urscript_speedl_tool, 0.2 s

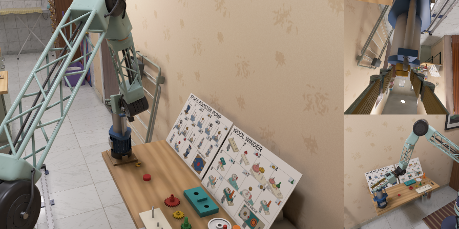R -273 624 1586, -37 31 87, -92 0 -39, 56. Base. Camera 913, 0 40 92, 100 0 0

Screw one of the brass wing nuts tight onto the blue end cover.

speedl(in_tool([-0.047, 0.000, -0.015, -0.03, 0.08, -0.05]), a=5)
rq_move(174)
set_base([0.000, 0.000, 0.00])
